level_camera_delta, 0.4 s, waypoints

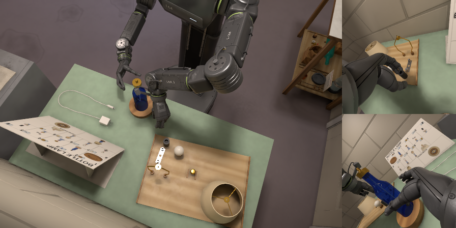R -163 984 581, 68 3 -73, -73 -1 -68, 81, tips 13 -9 104, 18 87 105, 3 88 105, -10 88 102, -24 86 87. L -43 974 377, -17 98 -7, -38 0 93, 28, tips 13 -19 104, 20 -60 105, 5 -59 105, -8 -34 56, -18 -33 50. Base. Camera 1126, 2 92 39, 100 -2 0

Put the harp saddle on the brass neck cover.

R500500500t500500501i500500500m500501500r500500500l500500500 L536589421513444482501t500500500i500500500m500500500r500500500l500500500
